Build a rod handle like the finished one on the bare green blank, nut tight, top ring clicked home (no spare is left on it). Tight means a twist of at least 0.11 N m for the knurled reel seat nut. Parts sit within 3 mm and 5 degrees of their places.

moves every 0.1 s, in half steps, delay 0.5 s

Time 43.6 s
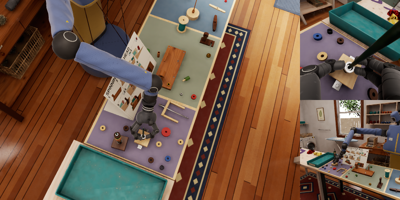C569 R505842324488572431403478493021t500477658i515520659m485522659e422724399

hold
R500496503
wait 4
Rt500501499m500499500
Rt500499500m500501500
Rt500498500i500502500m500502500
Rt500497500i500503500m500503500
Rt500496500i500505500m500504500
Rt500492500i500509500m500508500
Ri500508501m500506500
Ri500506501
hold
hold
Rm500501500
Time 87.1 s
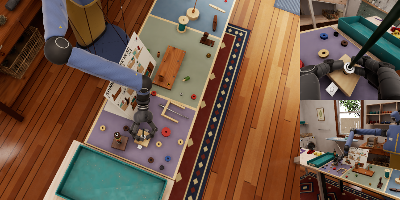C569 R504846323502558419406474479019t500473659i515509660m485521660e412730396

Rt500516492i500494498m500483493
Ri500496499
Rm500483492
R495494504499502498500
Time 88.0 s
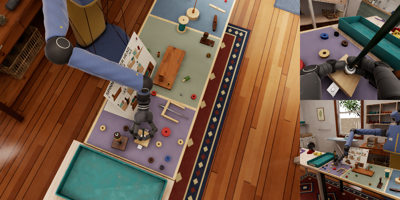C569 R505846323502559419406474479009t500479658i515501657m485521660e413730396

R492496503500532500500i500498498m500481490
R494496505498532501500e579524527
R494496505498532501500e589514534
R495498506498532501500e596498541
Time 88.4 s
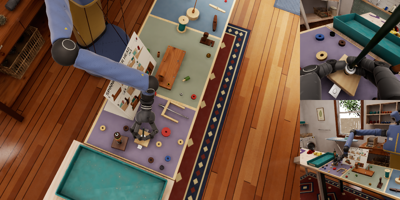C569 R505846323487559420404474497008t500480657i515500657m485521661e424736398

R493496507499530498500i500499499e598490547
R495494506499518498500
R496494508498508501500
R493494507
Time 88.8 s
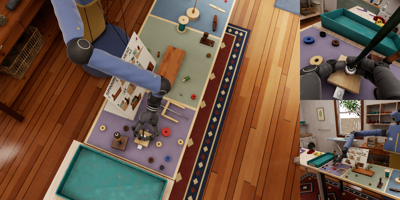C569 R504846323471559424405474516008t500480657i515500656m485521661e439739404

Ri500501501m500481489
hold
hold
R500494503t500514493i500497497
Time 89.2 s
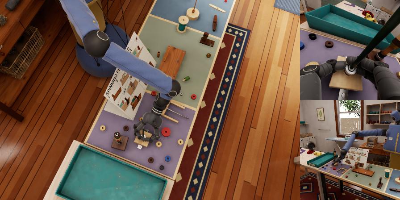C569 R503846322459558430409474532007t500480657i515499656m485521661e451736410

hold
hold
hold
R500496503
hold
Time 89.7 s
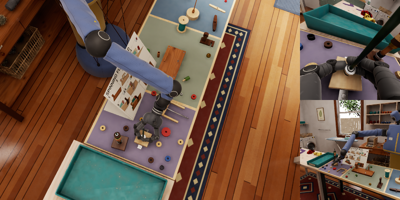C569 R503846322458558430409473532008t500480657i515500656m485521661e452737410

hold
hold
R500496503
hold
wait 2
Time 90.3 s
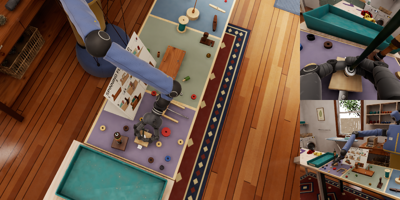C569 R503846322458558430409474532007t500480657i515497654m485522661e452737410

Rt500510495m500484491
Rt500504498m500493497
Rt500499500i500501500m500500501
Rt500498500i500502500m500501500
Rt500497500i500504501m500502500
Rt500496499i500505500m500503499
Rt500489500i500521503m500510499
Rt500487501i500525504m500513501
Rt500492502i500525505m500508500
Rm500501499
Rt500500501i500508502m500497499
Ri500504501
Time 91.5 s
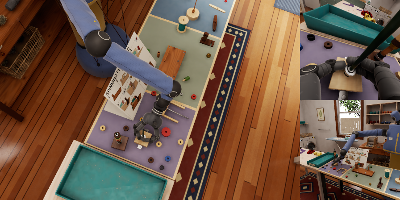C569 R503846322458558430409474532015t500476657i515502654m485525661e452737410

hold
hold
hold
R498496511496492498500
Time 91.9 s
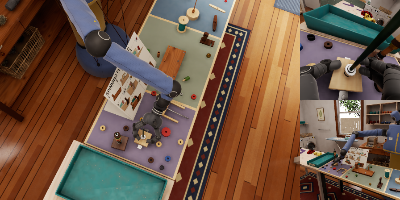C569 R503846322459558430409474532042t500466659i515529659m485533660e452737410

R498494521493484497500
R495494521490480497500
R497496517488476497500
R499496516486474498500
R497496517488474497500
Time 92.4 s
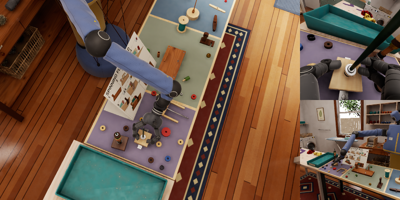C569 R503846322459558429409474532042t500467659i515531660m485531660e450736409

R493496515490480497500
R490494510493488497500
R484496502
R482496496
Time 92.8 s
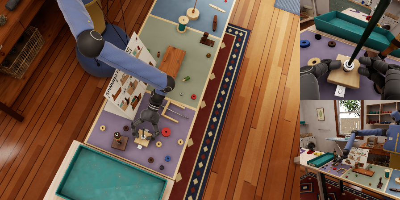C569 R503845326475552418404479516042t500467659i515531660m485531660e442730405

R489496491
R494498485t500503499e485522493
R495498484t500504499e484528492
R493498483e485524493
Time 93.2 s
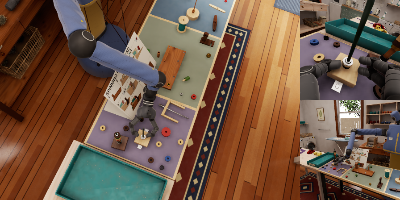C569 R501845328485548414402481507043t500466659i515531660m485531660e435728403

R490496483t500504500
R488496484t500505500
R485496486t500506499e484514495
R482496488t500507499e476522490
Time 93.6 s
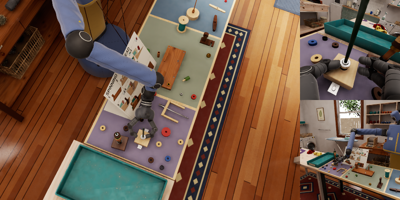C569 R501845325485548414402481506044t500465658i515531660m485531660e432730402

R481496491e474520492
R484496495t500508498e480518492
R491496491t500508498e489516495
R506496491
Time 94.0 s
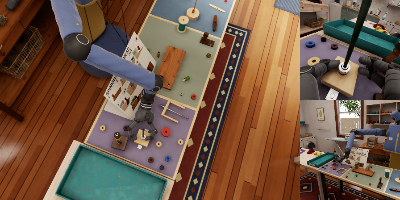C569 R500845322485548414402481507045t500464659i515531660m485531660e430731401

R525496507t500504498
R534496530t500499500
R522496548t500496501
R503496552t500495501
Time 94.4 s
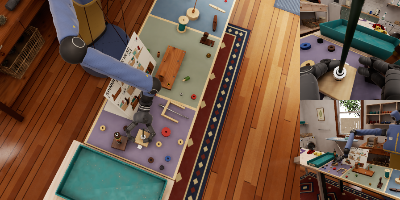C569 R497845319484548414402481508040t500469659i515531660m485531660e426734399

R485498531
R479498505t500498500
R486498491
R494496485t500504499
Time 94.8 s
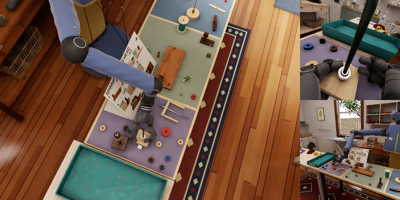C569 R502845322484548414402481507038t500471658i515531660m485531660e430735401

R498496484
R495496484t500505499
R493496483t500505500
R488496484t500506499
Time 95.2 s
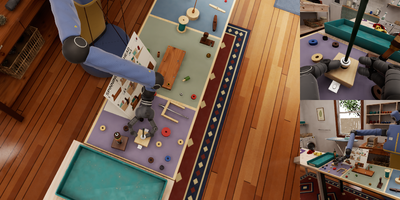C569 R501845327485548414402481507046t500463659i515531660m485531660e428735400

R485496486
R482496488t500507499
R481496491t500508499
R484496495
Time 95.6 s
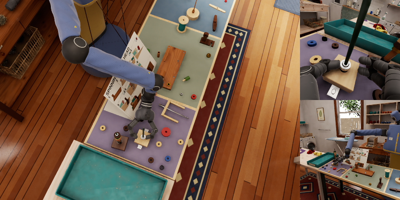C569 R501845324485548414402481507045t500464659i515531660m485531660e428735400

R490496490t500509497
R505496489t500508497
R524496505
R534496527t500501499
